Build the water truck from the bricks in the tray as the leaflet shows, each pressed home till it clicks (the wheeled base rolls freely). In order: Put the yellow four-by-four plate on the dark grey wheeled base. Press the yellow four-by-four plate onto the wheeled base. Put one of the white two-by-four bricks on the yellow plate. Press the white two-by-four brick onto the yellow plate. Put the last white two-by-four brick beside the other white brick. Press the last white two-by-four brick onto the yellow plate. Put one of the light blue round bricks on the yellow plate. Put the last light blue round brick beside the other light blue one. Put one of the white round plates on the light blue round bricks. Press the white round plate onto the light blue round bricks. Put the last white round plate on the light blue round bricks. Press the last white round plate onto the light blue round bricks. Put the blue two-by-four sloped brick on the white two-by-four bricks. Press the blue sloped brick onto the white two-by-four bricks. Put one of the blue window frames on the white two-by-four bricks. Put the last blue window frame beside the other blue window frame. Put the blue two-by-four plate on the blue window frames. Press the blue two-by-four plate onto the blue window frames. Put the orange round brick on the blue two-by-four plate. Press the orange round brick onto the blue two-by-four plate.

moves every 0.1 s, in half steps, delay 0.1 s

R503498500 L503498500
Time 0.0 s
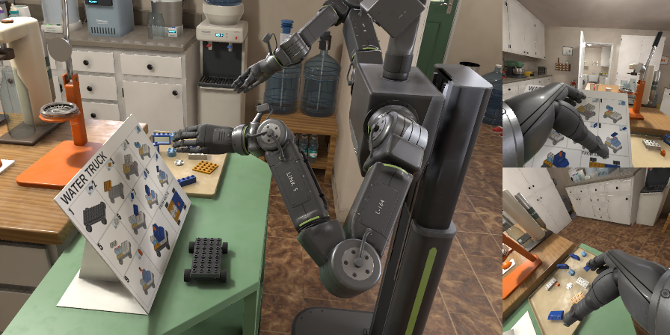C528 R496603580434557451464534587081t513490603i518589604m503590605r489590602l476588586e585547629 L475604476450556566586537535081t513510603i518411604m503411605r489410602l476412586e552631403

B502505503
B505517512
B509532522
B513543529
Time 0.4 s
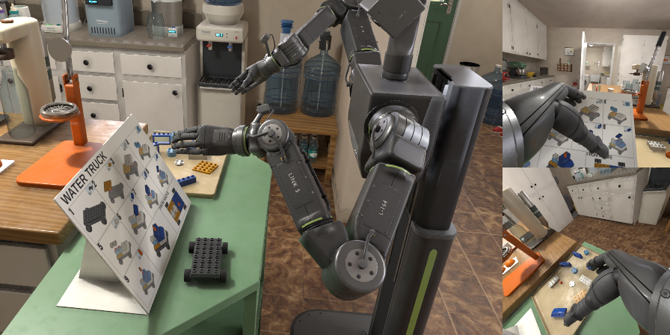C528 R493603574435556448462534586081t513490603i518589604m503590605r489590602l476588586e582547625 L474603471448557564585537536081t513510603i518411604m503411605r489410602l476412586e552631400

L498504483 B514547531
B513543529
B510532522
B505517512
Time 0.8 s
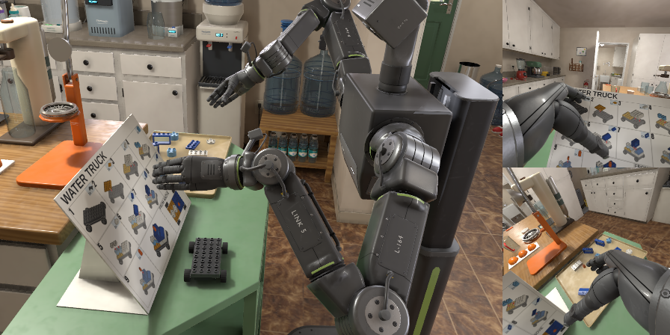C528 R481603544440557444455533583081t513490603i518589604m503590605r489590602l476588586e565547604 L470605439443556560582536544081t513510603i518411604m503411605r489410602l476412586e555631377

hold
hold
hold
hold
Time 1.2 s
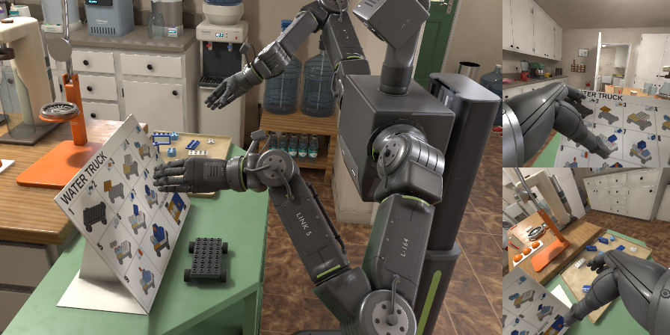C528 R480603541441556442453534582081t513490603i518589604m503590605r489590602l476588586e562547600 L471603435442556559581537545081t513510603i518411604m503411605r489410602l476412586e556631372

hold
hold
hold
hold
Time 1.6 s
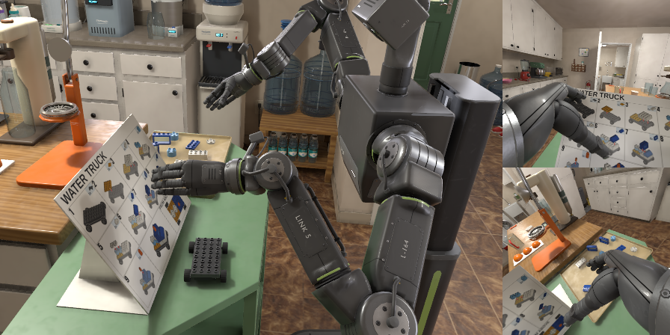C528 R479603539441557443453534582081t513490603i518589604m503590605r489590602l476588586e562547599 L471604434442556559581537545081t513510603i518411604m503411605r489410602l476412586e557631371

hold
hold
hold
hold
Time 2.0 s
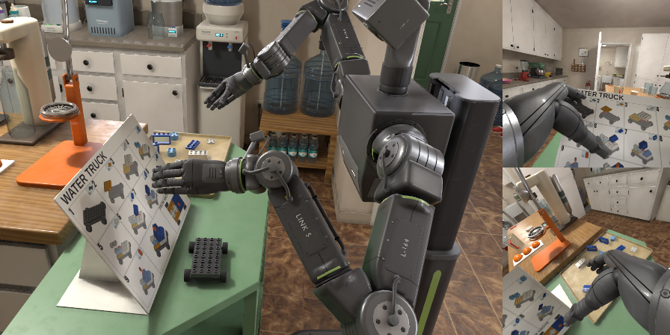C528 R479603539441557443453534582081t513490603i518589604m503590605r489590602l476588586e562547599 L471604434442556559581537545081t513510603i518411604m503411605r489410602l476412586e557631372

L501498488499496502500
L501500463493490502500e518504496
L502502426485478506500e536508492
L505504385478466509500e556510490
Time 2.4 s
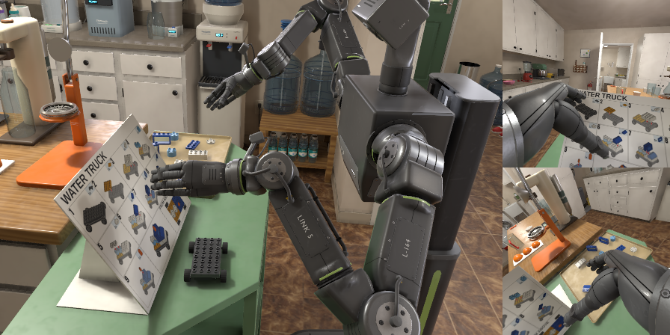C528 R479603540441557443453534582081t513490603i518589604m503590605r489590602l476588586e562547599 L471604431440557556580538547081t513510603i518411604m503411605r489410602l476412586e557631371

L513504349467456510500e574508486
L524500317457446510500e589502483
L543492296447440507500
L561480289436436504500e603480481
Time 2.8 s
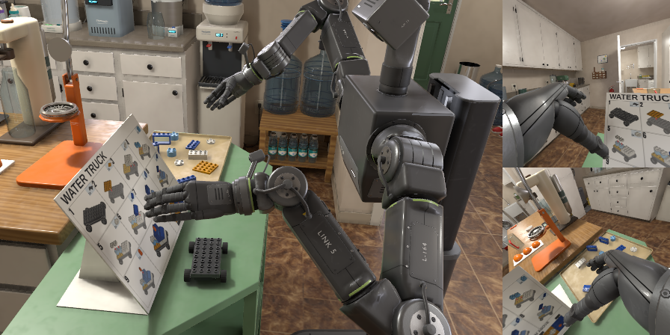C528 R479603539441557443453534582081t513490603i518589604m503590605r489590602l476588586e562547599 L472604406426561530565552556081t513510603i518411604m503410605r489410602l476412586e568632369

L575464293429434501500e601468479
L585448310426436498500e593456481
L587436337428442495500e583448480
L583430369434450495500e571446484
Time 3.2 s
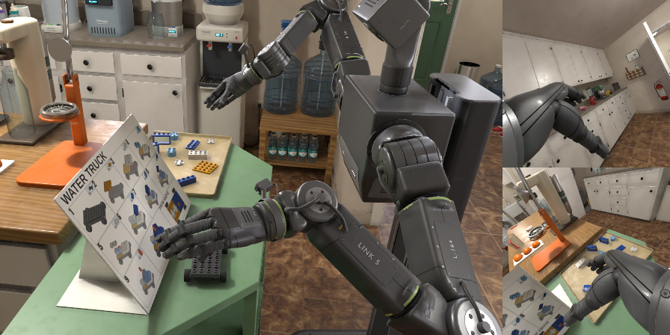C528 R480603539441557443453534582081t513490603i518589604m503590605r489590602l476588586e562547599 L483599372424562480546573551081t513510603i518411604m503410605r489410602l476412586e585629366

L571432401442458493500e554450486
L555442431454468495500e539458489
L537458458470478497500e523470493
L521474479483486499500
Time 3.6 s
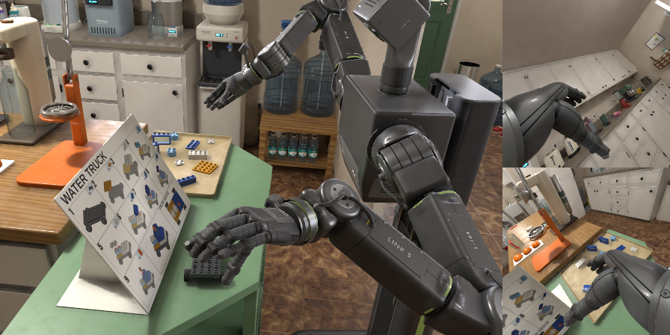C528 R479603539441557443453534582081t513490603i518589604m503590605r489590602l476588586e562547599 L494589355433553448539585537081t513510603i518411604m503410605r489410602l476412586e595621364

hold
hold
hold
hold
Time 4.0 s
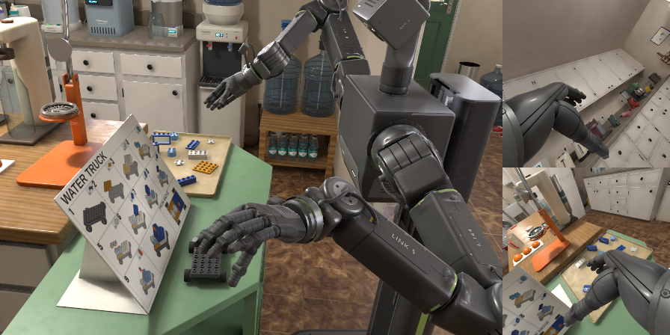C528 R479603539441557443453534582081t513490603i518589604m503590605r489590602l476588586e562547599 L495587353436550442537587534081t513510603i518411604m503410605r489410602l476412586e596619363

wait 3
L505498504
hold
hold
L504498501
hold
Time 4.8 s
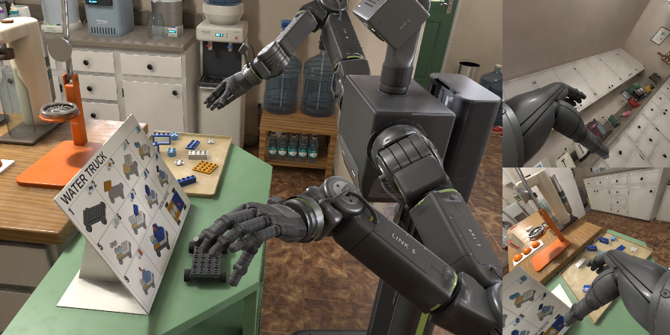C528 R479603539441557443453534582081t513490603i518589604m503590605r489590602l476588586e562547599 L496587353436550442537587534081t513510603i518411604m503410605r489410602l476412586e596619363

hold
R503500500497500500500
R505504496484504495500
R507510490459510488500e508520516
R510516480426518478500e511538529
R512514469388526469500e518558539
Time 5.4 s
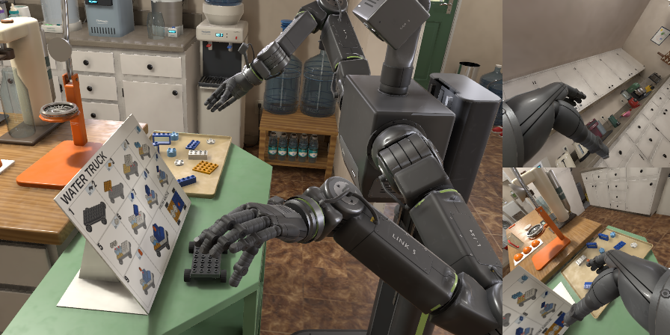C528 R480603538441553439456541580081t513490603i518589604m503590605r489590602l476588586e562548600 L496587353436550442537587534081t513510603i518411604m503410605r489410602l476412586e597619363

R510500457350536458500e523582553
R501476456315544449500e523604555
R487448465287552440500e521622554
R467422490263558432500e518642549
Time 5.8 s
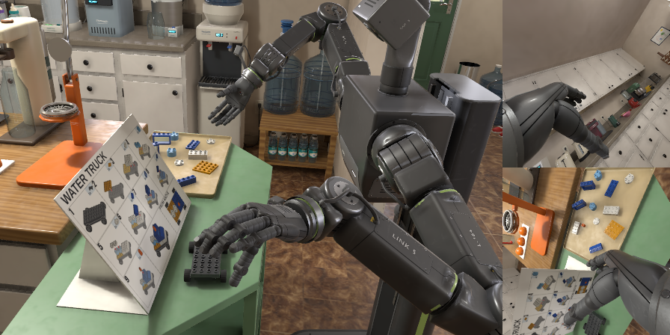C528 R481603532435514425480592534081t513490603i518589604m503590605r489590602l476588586e565559607 L496587353436550442537587534081t513510603i518411604m503410605r489410602l476412586e597619363

R447412530245560425500e511662541
R429420576234558420500e504672528 Le500498500
R416456622233558421500e499680514
R414508648239556426500e490676497
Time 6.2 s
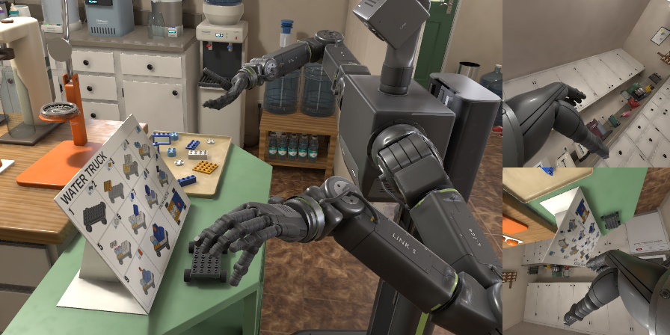C528 R473589535410467471506555417081t513490603i518589604m503590605r489590602l476588586e567582614 L496587353436550442537587534081t513510603i518411604m503410605r489410602l476412586e597619363

R420564650254554433500e481662483
R435612634278554438500e476644472
R453642605309550444500e474624465
R471648571342546452500e475604463
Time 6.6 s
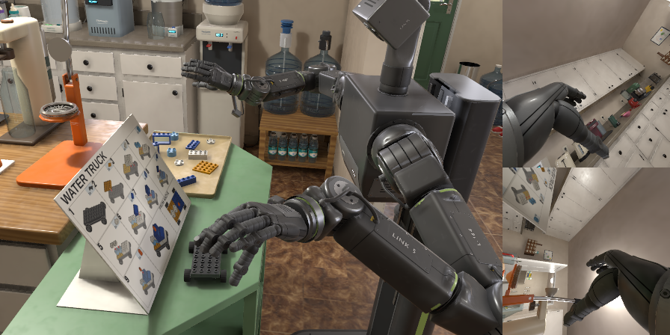C528 R459595559404509525476432431081t513490603i518589604m503590605r490590602l476588586e565607613 L496587354436550442537587534081t513510603i518411604m503410605r489410602l476412586e597619363

R486634542379540460500e476580466
R496602522415532470500e481558473
R501564508449520481500
hold
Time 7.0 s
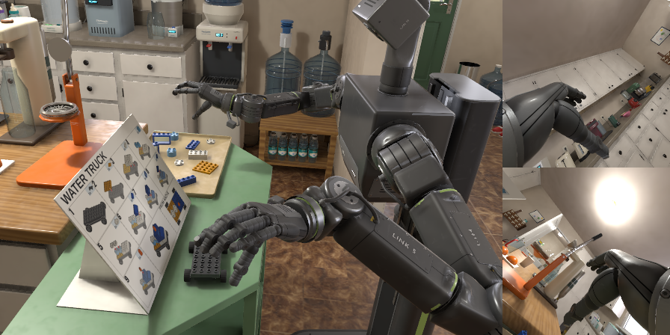C528 R456617568416550522449414502081t513490603i518589604m503590605r489590602l476588586e562621608 L496587354436550442537587534081t513510603i518411604m503410605r489410602l476412586e597619363

hold
hold
hold
hold
